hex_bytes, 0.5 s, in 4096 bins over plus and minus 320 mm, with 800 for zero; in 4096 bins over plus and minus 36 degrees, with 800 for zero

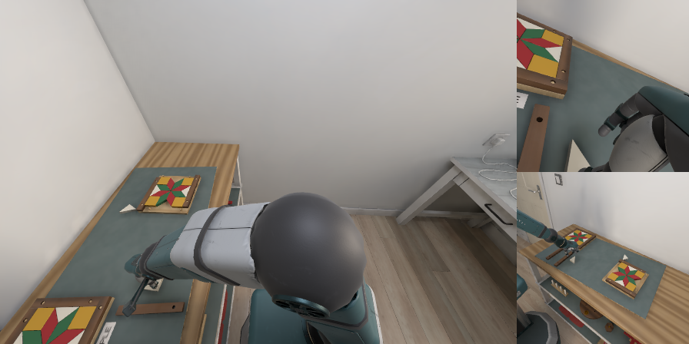R -339 602 137, -8 98 -15, -89 0 46, 29, tips 15 16 125, 15 77 126, 7 44 74. Base. Camera 680, 0 71 71, 100 0 0

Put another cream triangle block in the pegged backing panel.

7D77E28DA657C42C39B22800800800800800800800800800800800800
